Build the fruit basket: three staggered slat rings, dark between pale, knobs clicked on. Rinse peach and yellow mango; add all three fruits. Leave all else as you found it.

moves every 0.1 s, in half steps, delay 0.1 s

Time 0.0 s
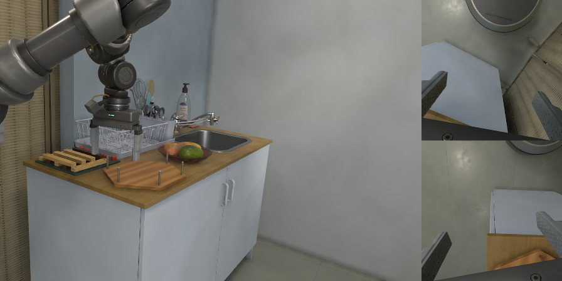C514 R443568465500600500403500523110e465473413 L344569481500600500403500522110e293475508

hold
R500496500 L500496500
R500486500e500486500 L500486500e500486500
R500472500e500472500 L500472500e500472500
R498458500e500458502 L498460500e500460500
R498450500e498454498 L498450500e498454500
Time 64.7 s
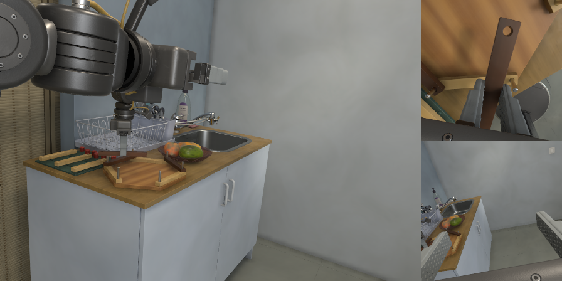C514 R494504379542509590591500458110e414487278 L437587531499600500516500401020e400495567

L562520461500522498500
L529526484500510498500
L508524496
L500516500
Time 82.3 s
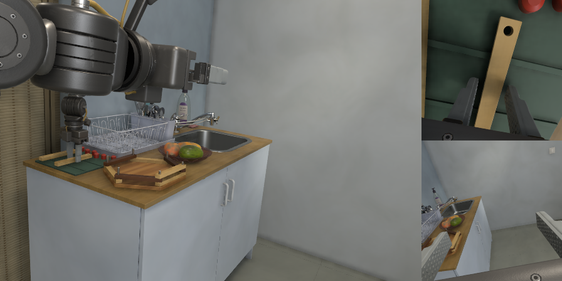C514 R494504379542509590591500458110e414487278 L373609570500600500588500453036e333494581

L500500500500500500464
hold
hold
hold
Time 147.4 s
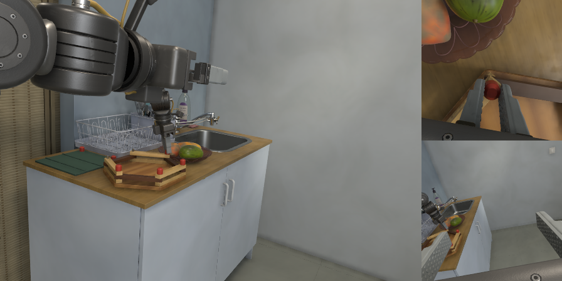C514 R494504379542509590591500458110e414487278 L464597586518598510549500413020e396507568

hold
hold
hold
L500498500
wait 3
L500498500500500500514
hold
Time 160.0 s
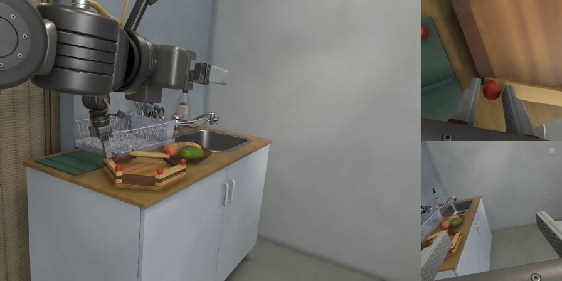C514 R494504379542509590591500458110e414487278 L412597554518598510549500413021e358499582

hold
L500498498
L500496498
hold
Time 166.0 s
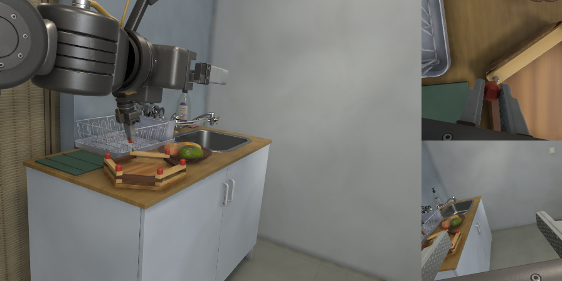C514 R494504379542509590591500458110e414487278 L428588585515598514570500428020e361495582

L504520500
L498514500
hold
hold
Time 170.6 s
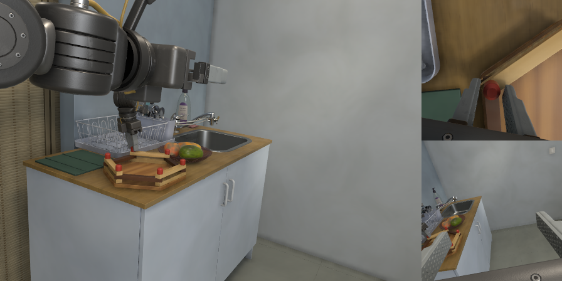C514 R494504379542509590591500458110e414487278 L429597585515598515570500428030e365499580

L500500500
hold
L500500500500500500497
hold
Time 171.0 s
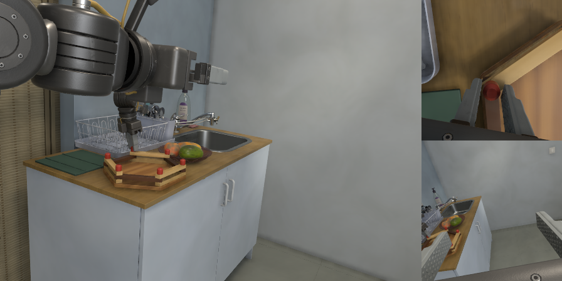C514 R494504379542509590591500458110e414487278 L429597585515598515570500428027e365499581

L500500500500500500497
hold
L500500500500500500497
hold
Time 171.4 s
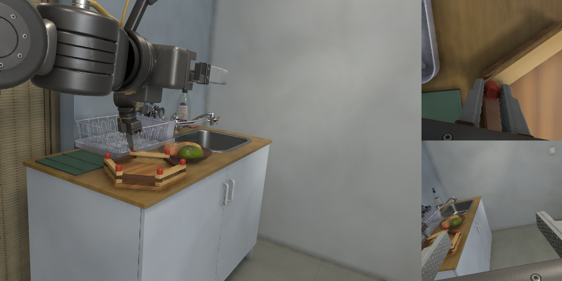C514 R494504379542509590591500458110e414487278 L429597585515598515570500428020e365499581

hold
L500498500
hold
L500496500
hold
hold
L500500500
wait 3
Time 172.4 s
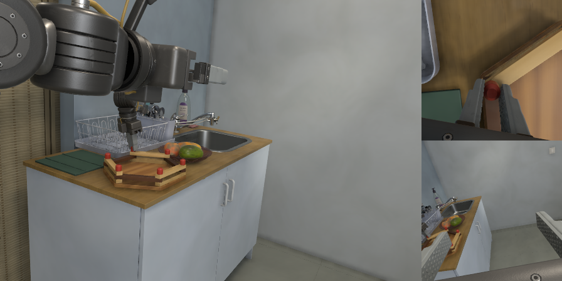C514 R494504379542509590591500458110e414487278 L429597585515598515570500428020e365500580

L500500500500500500520
hold
hold
hold
hold
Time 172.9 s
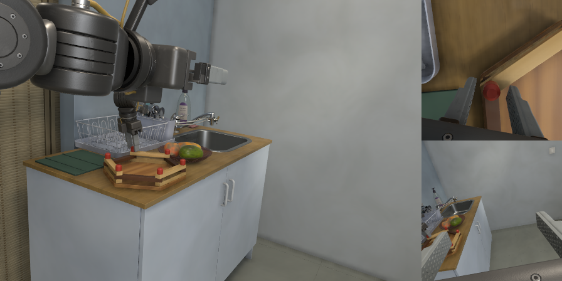C514 R494504379542509590591500458110e414487278 L429597585515598515570500428040e365500580

hold
R500504502498504500500 L498494500
R497512510496508502500 L498482500
R495526522494516504500 L500462498
R492544540490528507500 L502440496498498500500
R489560553485538511500 L507432484496488500500
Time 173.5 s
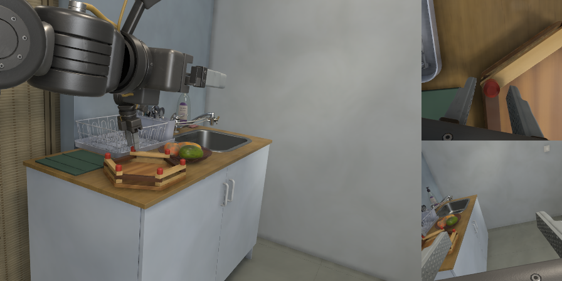C514 R494508381548512587587500451110e415488278 L429592585515598515570500428040e363497581

R487568559481544513500 L518440461494470498500
R485570561481546513500 L532458434490452497500
R485574559483548517500e588502573 L545474406486434493500
R485570555487544517500e595494587 L550486397486426491500
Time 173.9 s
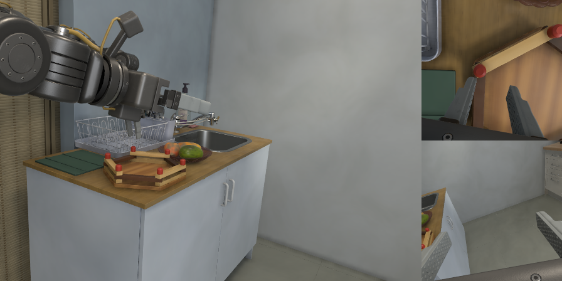C514 R491521393570526567569500428110e428489288 L433581576514598513585495447040e369496580

R490556543489536513500 L541494410490434493500e569496482
R490544536491530512500 L532496432492446494500e559488483
R488538531493526510500 L527494439492454492500e551478485
R486536529493522510500 L523496443494458492500
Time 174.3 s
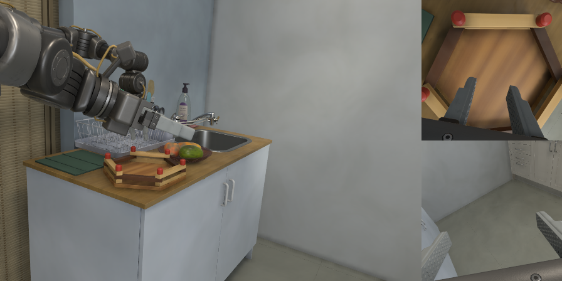C514 R488532402580538546550501413110e443484306 L441579559514598513598488488040e382494576

R491530524496518508500 L523496451494462494500
R495526518496516508500 L523498453496466494500
R499524512496516508500e533390694 L522496457496466494500e547470479
R501520510494516506500 L520496457496466494500e551462477
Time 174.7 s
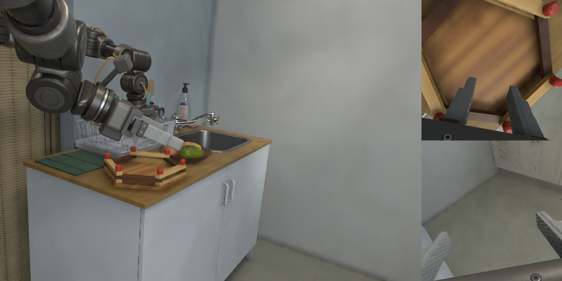C514 R486537407583542537541501409110e452469328 L445579550515598513598483511040e388494574

R502516508496516506500e507452635 L525492447498460492500e560460467
R502516508496516506500e491462656 L535494420499442488500e589466445
R502514504498514504500e487472631 L548488396499422484500e617458414
Re489482590 L554488387501414482500e629454383
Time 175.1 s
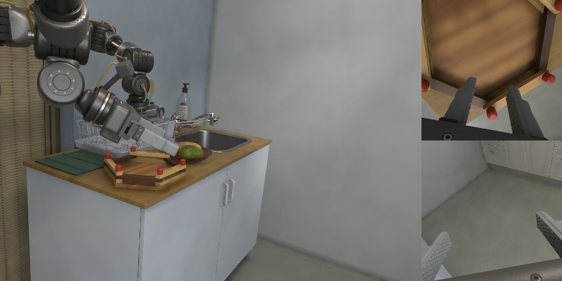C514 R485541410584546529533501405110e454458359 L450578539517597517589478539040e401487567

R504504498498506502500 L550492393505416484500e625454369
L543490402507424486500e608458364
L535490420507436488500e581468378
L523492447505456490500e551478411
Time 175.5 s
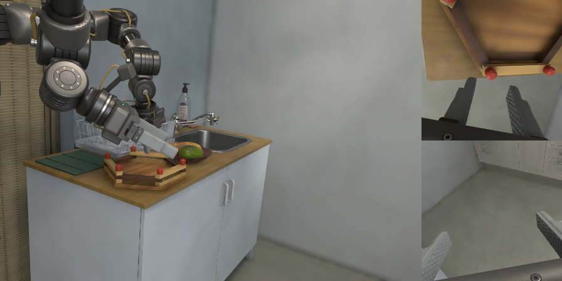C514 R486542410584547525529500404110e452455371 L460576518515595528552468579040e425478542

L512498471502474494500e527494449
R498500504 L505500490500488498500
hold
hold
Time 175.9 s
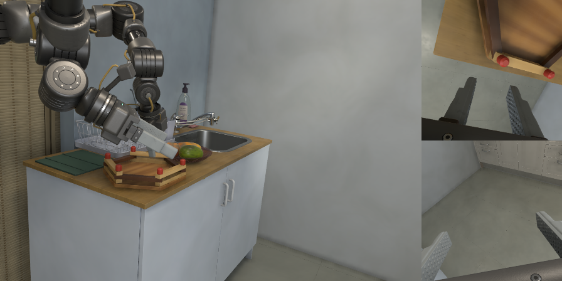C514 R485542410585547525529500404110e452455371 L464575510512593534532464588040e432476530

hold
hold
hold
B502500498
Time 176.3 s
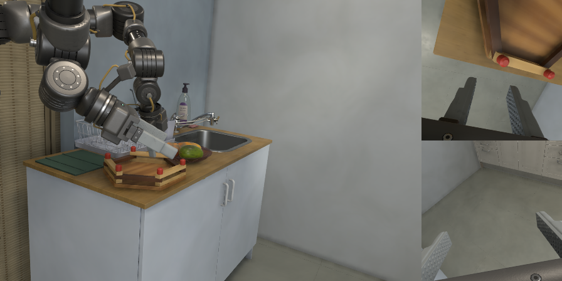C514 R485542410585547525529500404110e452455371 L464575510512593534532464588040e432476530

B509500490
L500500500 B520500477
B532499462
R510506495 L510504495 B543498448
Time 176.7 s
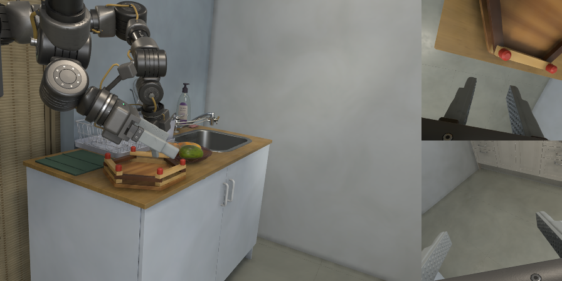C514 R487541407585547523526499403110e454455369 L469575508514593533534464587040e439476528

R510506493 L510504493 B552497437
R506504492 B559496431
L502500496 B564496426
B566495424
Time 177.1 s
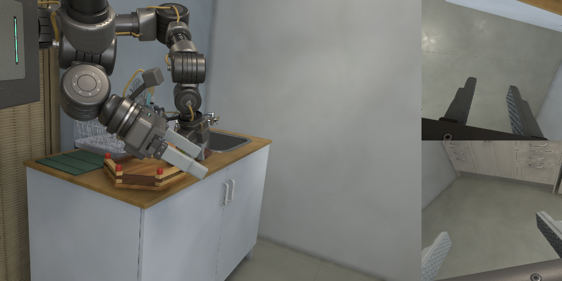C514 R507542379588547506507499400110e467455345 L508575481519593530550464579040e487476504

B566495424
B562496428
B558496435
B550497442
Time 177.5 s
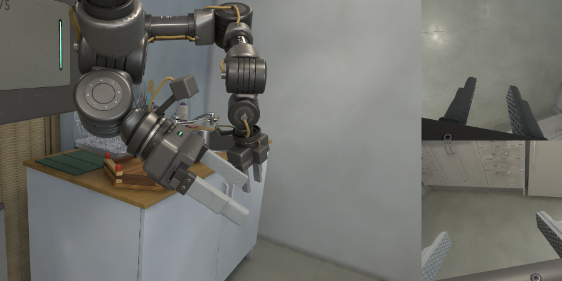C514 R519542348587547489488500401110e473455326 L540576449524593526564464568040e518476480

B542498453
B530498467
L494496506 B518499480
R496496508 L496496508
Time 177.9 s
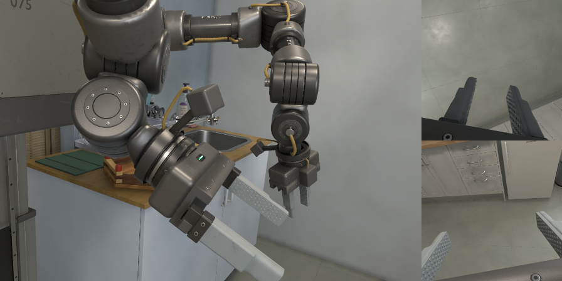C514 R525542322585547477473500404110e475455307 L560576419528593522574464557040e544476452

R495494510 L493496510 B503499503
B505499505
B509499508
B512499512
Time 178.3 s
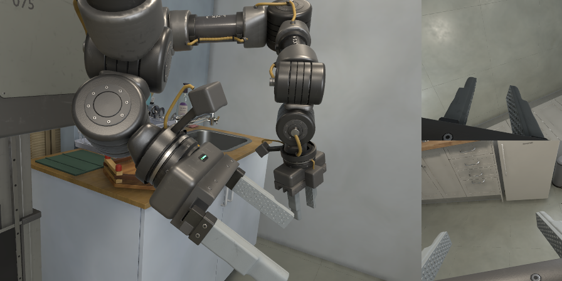C514 R526541324585547476474500404110e477455308 L561575420528593522573464558040e545476453

B516500516
B519500519
B522500522
R500498504 B526500524
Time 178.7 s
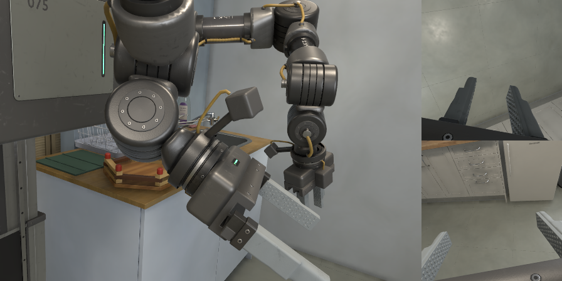C514 R537542325586547480478500403110e490455308 L567575423527593523571464561040e550476456

B529500528
B532500531
L504502500 B536501535
B539501538
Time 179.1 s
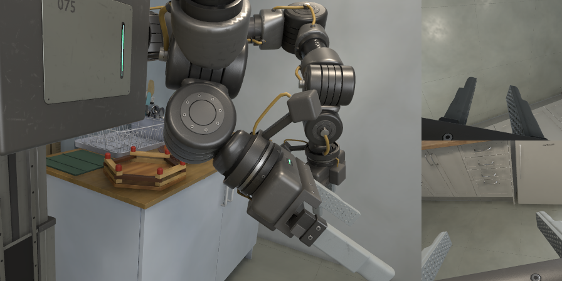C514 R553542330587547486485500401110e510455309 L577575429526593525567464565040e558476462

R502500504 B541501540
L500500502 B544502542
B547502546
B551502548
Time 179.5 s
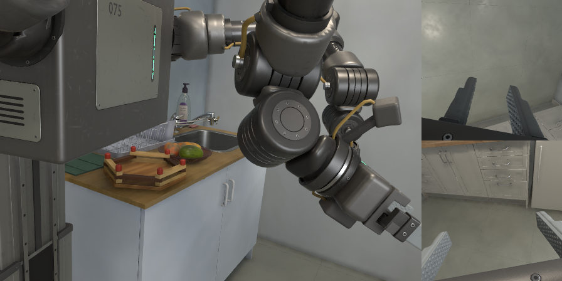C514 R577542340588547496496500400110e537455315 L590575442523593528559464572040e568476472

B553503548
R502500502500498500500 B555503551
B557503553
B560504553
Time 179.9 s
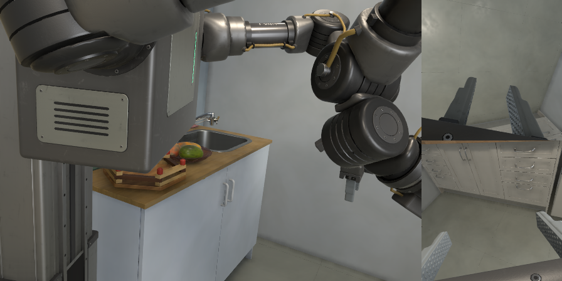C514 R606542355588547509510500400110e569455324 L604575458519593531549464580040e578476485

B563504556
B564504556
L502502502 B565504556
B568504559
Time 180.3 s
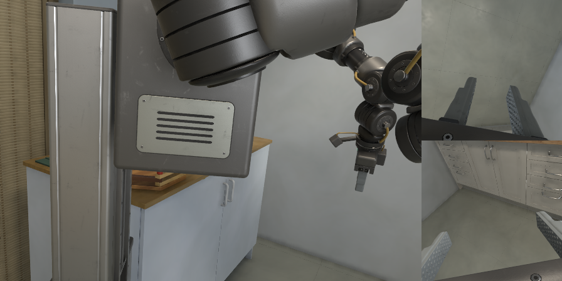C514 R636542379585547523526500403110e606455342 L618575480513593533535464587040e588476503

B569504559
B572505562
B572505562
B574505563
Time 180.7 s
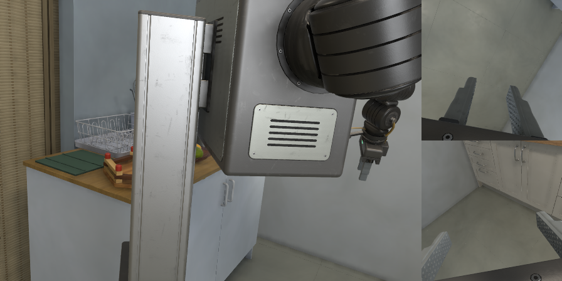C514 R665542409580547538543500410110e642455369 L629575506507593535519464591040e596476524

B575505564
B576505565
L498500502 B577505566
L498500502 B577505567
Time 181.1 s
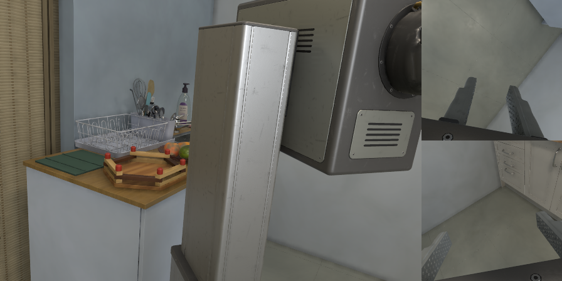C514 R689542447571547552559500419110e675455403 L636575535501593536502464593040e600476547

B577506568
B577506567
B578505566
B578505565
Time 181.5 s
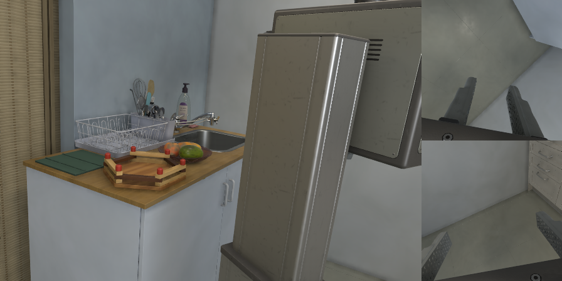C514 R705542486561547563572500431110e695455434 L637575563494593535485464592040e599476565

B577505567
B577506567
B577506566
B577505566
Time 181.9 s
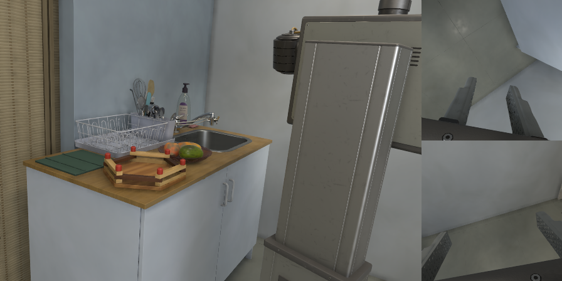C514 R715542537546547575585500448110e718455491 L632575598487593533466464587040e594476595

B576505564
B575505563
B574505563
B572505560
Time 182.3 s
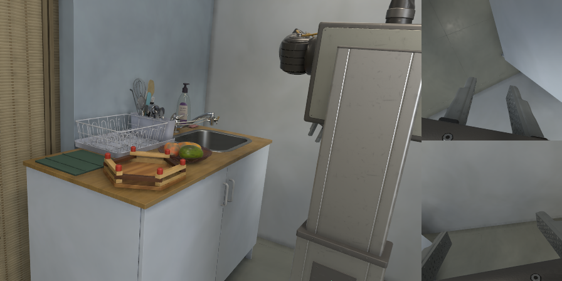C514 R714542584531547583594500465110e726455538 L621575627481593530450464579040e585476617

B572504560
B570504558
B568504557
B566504556
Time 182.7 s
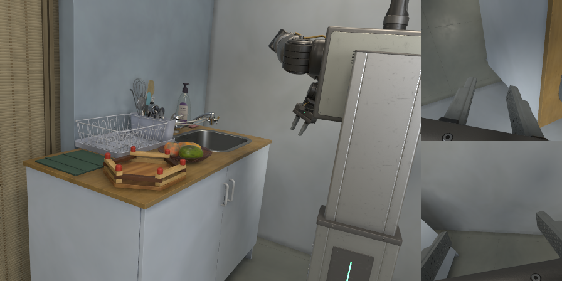C514 R705542626515547587599500483110e725455583 L606575652476593526436464568040e572476635

B565503553
B562503551
B561503551
B558503549
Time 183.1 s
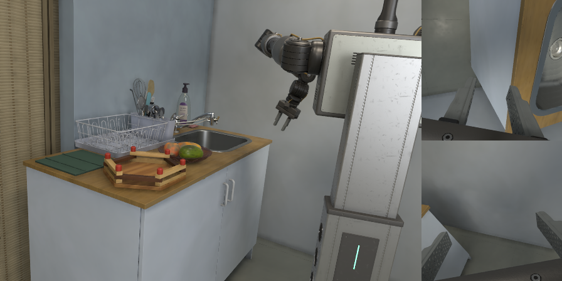C514 R691542662501547588600500499110e718455623 L588575672472593522426464557040e558476649

B556502546
R500500498 B553502544
B551502542
B548502541
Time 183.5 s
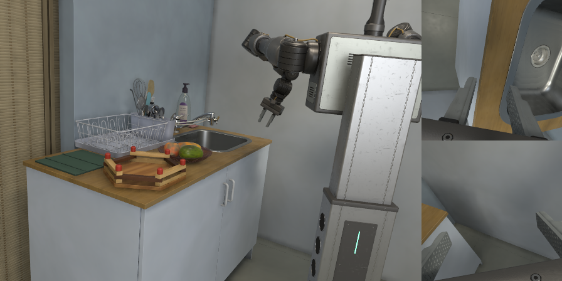C514 R674542691489547587599500513110e707456655 L571575687469593518419464546040e545476660

B546502538
L500500500 B543501535
B540501532
B537501530
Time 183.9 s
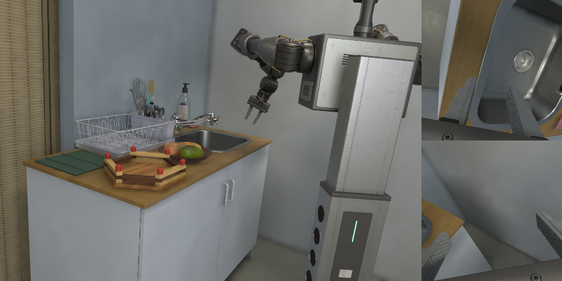C514 R659542711480547586597500523110e698456675 L557575696467593514415464538040e536476665

B534501530
B531501526
R500498498 L500498498 B528500523
B525500519
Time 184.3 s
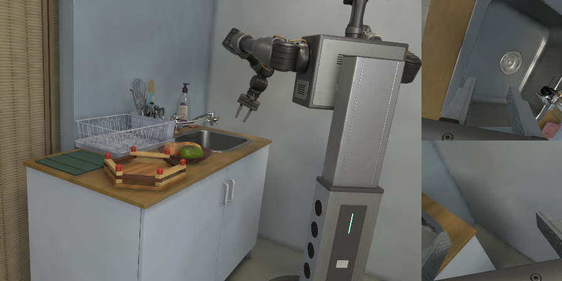C514 R643542728472547583595500532110e684456697 L544575703466593511411464529040e524476671

B521500518
R504500498 L504498500 B518500517
R502498496 B514500514
B511500511
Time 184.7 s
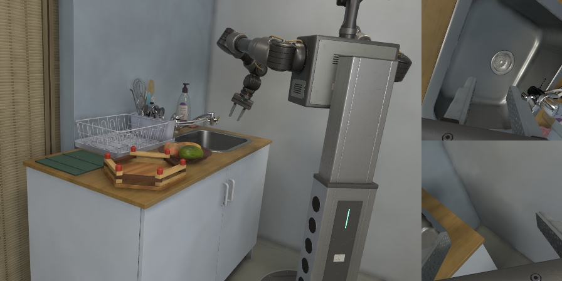C514 R636542736468547582593500536110e679456705 L537575707466593510410464525040e520476674

B508500508
B505500505
R502500500500502500500
hold
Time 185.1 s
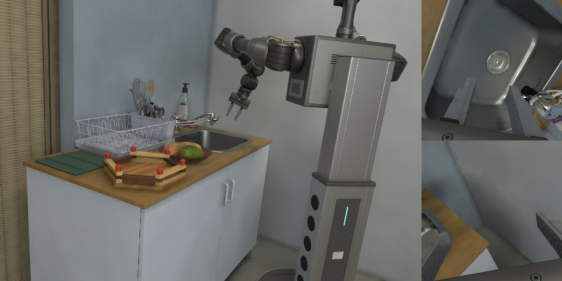C514 R632542739466547582592500538110e675455710 L534575708465593509410464524040e518476675

hold
R500498498 L500500498
hold
hold
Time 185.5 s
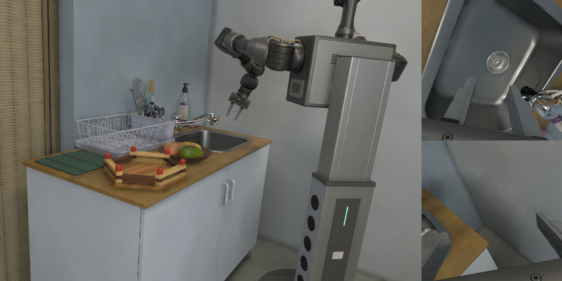C514 R632542739467547582593500538110e674455709 L534575708465593509410464523040e518476675

hold
hold
hold
B500500502
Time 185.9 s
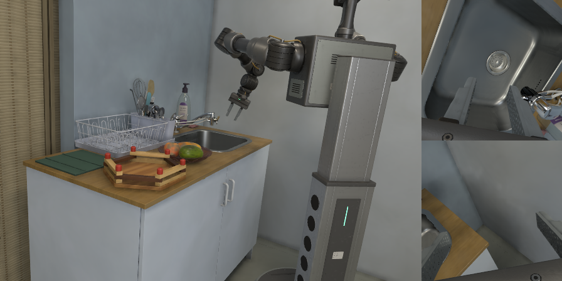C514 R632542739467547582593500538110e674455709 L534575708465593509410464523040e518476675

B502500509
B505500520
B508500531
R494500502 L494502500 B509500541
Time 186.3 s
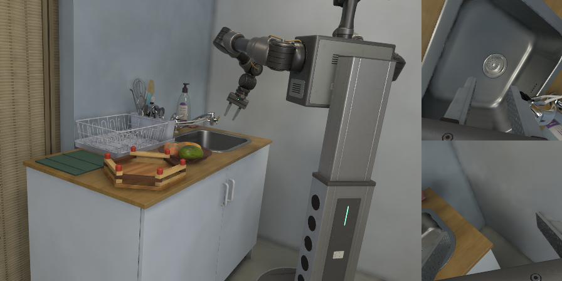C514 R625542740463547580591500542110e668455713 L529575704465593507409464519040e513476670

B512501551
R496500498 B514501561
L498500498 B516501568
R498500500 B517501574
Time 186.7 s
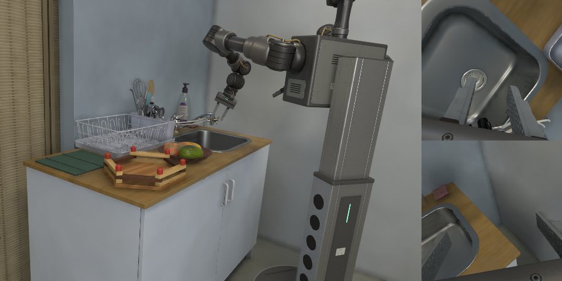C514 R602542742452547574584500555110e652455719 L512575692464593502407464506040e504476659

R498500500 L498500498 B518501578
B518501581
R498500498 B519502584
B519502584
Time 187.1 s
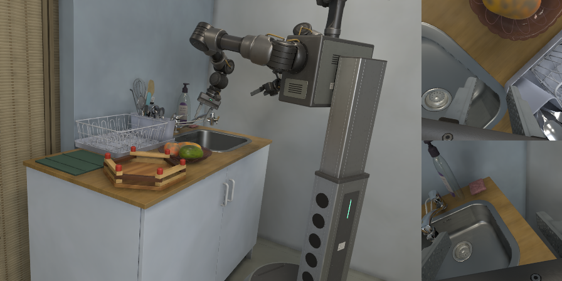C514 R562542736435547559567500574110e613455728 L488575665465593493408464482040e487476628

B519502582
B518501577
B517501573
R504498500 B515501568
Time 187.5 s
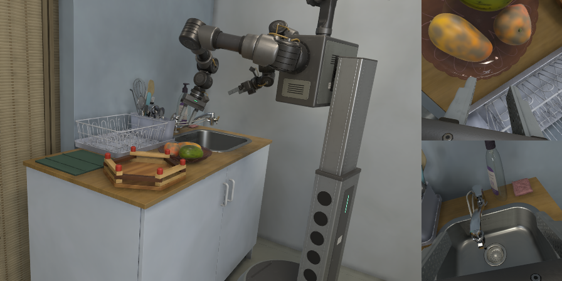C514 R529542723423547543549499587110e580455726 L472575638467593485415464462040e480476601

B513501560
B511501551
R502498500 L502500500 B509501540
R504500502 B507501530
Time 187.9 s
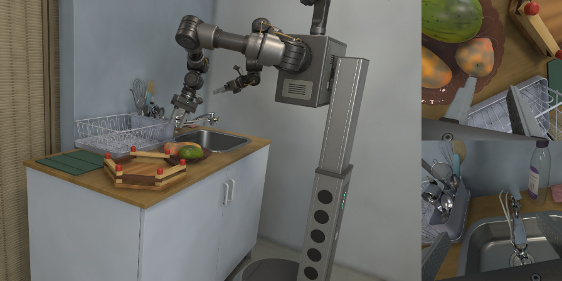C514 R511542711418547532536499593110e563455722 L466575619470593481421464450040e479476586

R504500504 L504498504 B505501519
R504500504
R504498504 L502498504
hold
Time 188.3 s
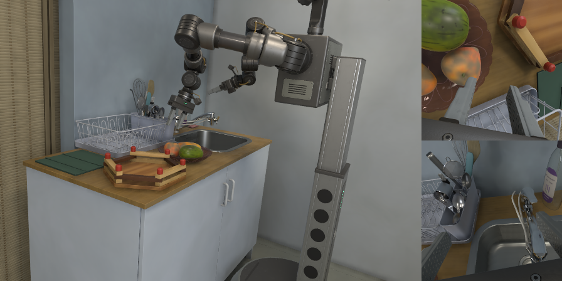C514 R505542708417547528532499595110e555455720 L465575613471593480423464447040e479476579

hold
L500500500
hold
hold
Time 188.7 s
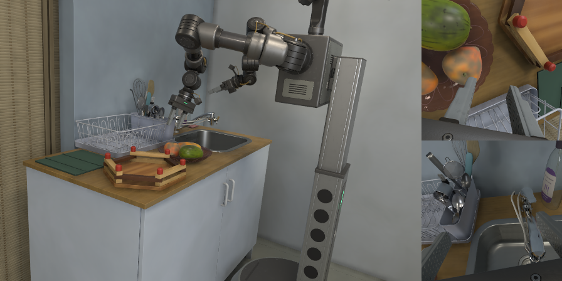C514 R505542708416547528532500595110e555455721 L465575613471593480423464447040e479476579

hold
R500500502500500500460 L502502502500500500540 B500500500
R495506510498500498460 L507514510500502500540
R487516519498500494460e539530584 L515532523500502500540
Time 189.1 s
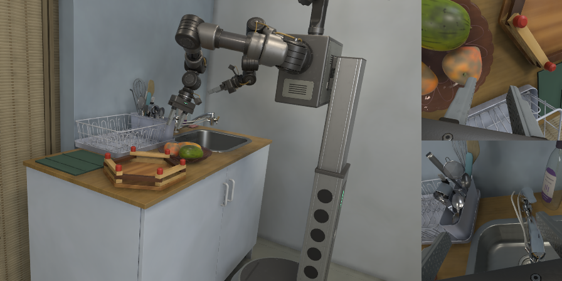C514 R505542708417548528532500595109e557456723 L465576614471593480423464447053e479477580

R474530541495502488460e565558626 L524556537500504500534
R463542558493502482460e575566626 L528570546500504500500
R456548572491502479465e570558602 L520562535500504500500
R454550570491500479500 L509540517
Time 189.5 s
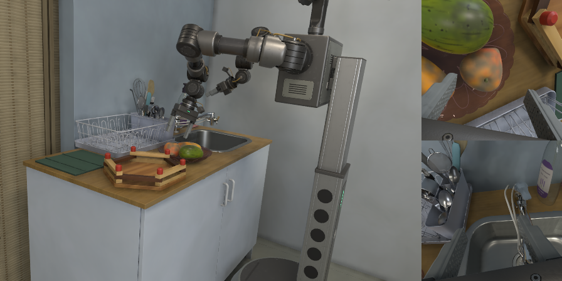C514 R498550719423558528534499594051e569467745 L470588622470593480422464449087e480486589

R452548567491500479500e541552552 L502518500
R450550565491500477500e526552536
R450552569491502477500
R452554573491502477500 L500500502
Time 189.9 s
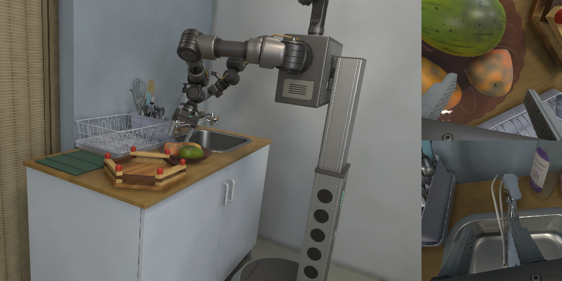C514 R490558730432568526535499594045e574474751 L470591621470593481422464449087e481488590

R452554573489502477500
R454550570489502479500
R463540554493502484500
R474528539497502488500
